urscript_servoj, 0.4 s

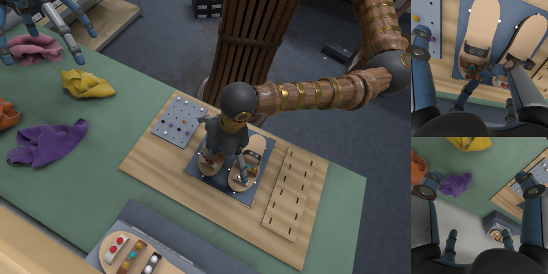R joints 93 92 -68 109 95 -95 -43, 555 -607 350, 28 1 -96, 47 87 14, 195, tips 0 -110 179, 109 0 179, 0 109 179, -109 0 179. L joints 9 82 -85 82 81 -93 23, 692 -115 116, 0 0 -100, -65 76 0, 11, tips 0 15 162, 129 0 170, 0 -16 162, -129 0 170. Torso joints 265. Camera 945 -174 743, -42 0 -91, -13 99 6
servoj([1.6270, 1.6071, -1.1787, 1.9099, 1.6595, -1.6518, -0.7553]) # right
rq_move(0) # right
set_thumb([0.000, -0.110, 0.179]) # right
set_index([0.109, 0.000, 0.179]) # right
set_middle([0.000, 0.109, 0.179]) # right
set_ring([-0.109, 0.000, 0.179]) # right
servoj([0.1542, 1.4323, -1.4916, 1.4283, 1.4221, -1.6279, 0.4018]) # left
rq_move(241) # left
set_thumb([0.000, 0.015, 0.162]) # left
set_index([0.129, 0.000, 0.170]) # left
set_middle([0.000, -0.016, 0.162]) # left
set_ring([-0.129, 0.000, 0.170]) # left
set_torso([0.265])

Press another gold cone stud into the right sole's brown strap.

servoj([0.1534, 1.4212, -1.5019, 1.4271, 1.4054, -1.6200, 0.3961]) # left
rq_move(246) # left
set_thumb([0.000, 0.013, 0.161]) # left
set_index([0.130, 0.000, 0.169]) # left
set_middle([0.000, -0.013, 0.161]) # left
